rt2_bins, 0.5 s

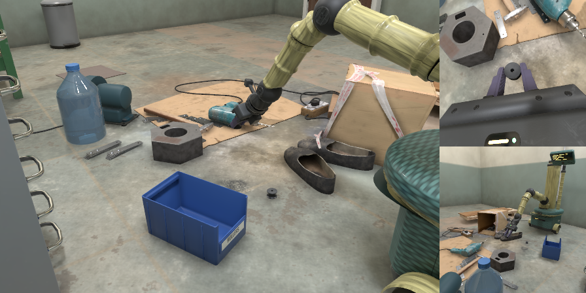R 789 46 144, 69 2 -72, 3 -100 0, 30. Camera -181 772 675, 74 -49 -46, -56 -83 -2

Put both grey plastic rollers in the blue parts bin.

0 84 209 146 128 132 148 255
